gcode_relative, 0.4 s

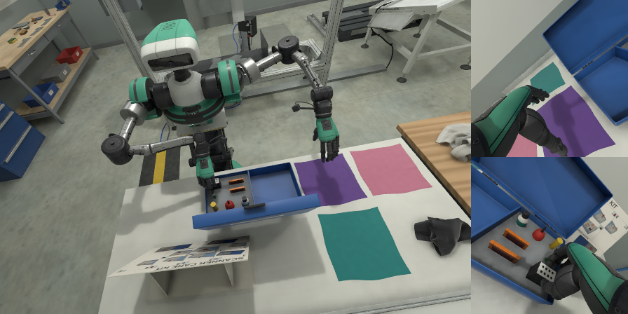R 395 42 946, 1 -2 -100, 100 -1 1, 26, tips 15 28 124, 21 68 125, 5 69 125, -13 64 122, -28 65 109. L 401 519 1048, 0 0 -100, -100 0 0, 96, tips 15 12 123, 21 -106 124, 4 -106 125, -13 -107 122, -28 -104 102. Base. Camera 943 200 1781, -62 -4 -78, 12 98 -14

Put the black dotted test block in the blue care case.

T1 G91 G1 X-0.4 Y-0.2 Z-9.6 A0.0 B0.0 C0.0 S11.0
